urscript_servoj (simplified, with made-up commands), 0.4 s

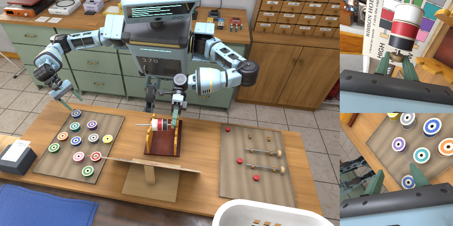R joints 79 79 -49 102 -67 77 -38, 465 -382 130, 10 55 -83, 84 -49 -22, 62. L joints 122 45 -100 128 -160 80 9, 581 167 206, 92 -1 -40, -40 -8 -91, 30. Torso joints 389. Base. Camera 1209 262 955, -67 -12 -73, -17 98 0
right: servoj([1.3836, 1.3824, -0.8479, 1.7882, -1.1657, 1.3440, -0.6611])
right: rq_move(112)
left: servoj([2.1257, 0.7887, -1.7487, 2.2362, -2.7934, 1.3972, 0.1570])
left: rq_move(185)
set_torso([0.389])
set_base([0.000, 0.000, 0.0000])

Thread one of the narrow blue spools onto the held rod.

right: servoj([1.2404, 1.5207, -0.8906, 1.8368, -1.1995, 1.1421, -1.0379])
left: servoj([2.1252, 0.7888, -1.7480, 2.2359, -2.7941, 1.3968, 0.1586])
left: rq_move(254)
